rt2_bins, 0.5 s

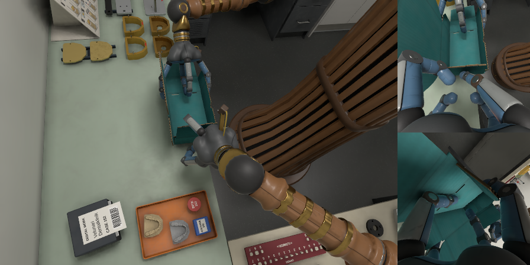R 595 -76 882, -1 80 -60, -1 60 80, 33, tips 0 -32 179, 76 -6 184, 0 20 179, -94 2 180. L 596 137 956, 8 -66 -75, -81 -49 34, 13, tips 0 -1 178, 35 0 132, 0 -34 132, -35 0 132. Base. Camera 744 397 1624, -19 -37 -91, -97 20 12

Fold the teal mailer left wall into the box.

0 128 128 128 128 128 128 200 128 128 128 128 128 128 128 128 128 128 128 128 130 96 112 110 150 142 235 128 129 128 128 128 128 128 128 128 128 128 128 128 128 128
